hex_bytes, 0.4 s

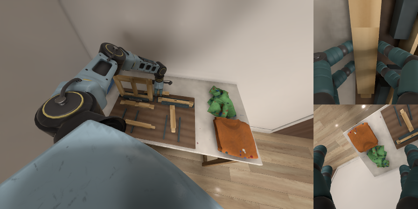R 354 45 97, 0 100 0, -76 0 65, 112, tips 19 -66 131, 19 66 131, -19 66 131, -19 -66 131. L 15 629 531, 0 100 -2, -12 -2 -99, 27, tips 18 21 130, 19 -22 130, -19 -22 130, -19 22 130. Base. Head 41 56. Camera 660, 0 83 56, 100 0 0

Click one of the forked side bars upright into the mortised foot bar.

8008008008008008000008008008008008008008008008008008008008167AE62377F66BA91E518008008008008008008008057F28007F37F7800800800800800
